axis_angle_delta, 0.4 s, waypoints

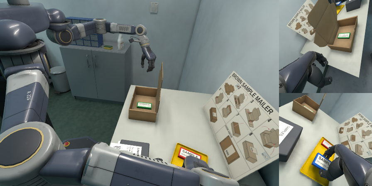R 521 -503 865, 0 0 -100, 63 78 0, 40, tips 15 19 124, 24 74 125, 6 75 125, -10 42 57, -22 41 52. L 575 178 937, -7 12 -99, -49 86 14, 42, tips 15 -18 124, 24 -75 125, 6 -75 125, -10 -40 67, -22 -39 59. Base. Camera 316 -654 1319, 22 80 -56, 97 -22 6

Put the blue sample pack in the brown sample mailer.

right position: -1.8 7.6 3.9; rotation: 0.02 0.02 1.00 7.3; gripper: 2.6; thumb: 0.1 1.8 -0.4; index: -0.1 -0.8 -0.1; middle: 0.0 -0.8 -0.2; ring: 0.0 0.1 -0.1; little: 0.0 0.0 -0.1
left position: 0.0 0.0 0.0; thumb: 0.0 0.0 0.0; middle: 0.0 0.0 0.0; ring: 0.0 0.0 0.0; little: 0.0 0.0 0.0
base: 0.0 0.0 0.0
